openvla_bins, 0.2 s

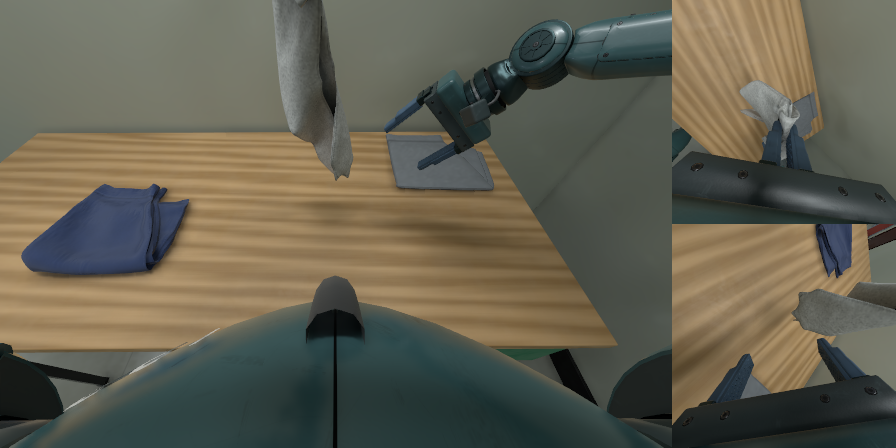R 135 -147 475, -62 32 72, -72 -60 -35, 89. L -61 -322 321, 21 29 93, 52 -84 14, 8. Base. Head 0 52. Camera 1315, 0 -62 -78

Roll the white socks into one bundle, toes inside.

123 131 127 114 132 151 206 132 121 114 131 128 121 12 128 128 128 128 128
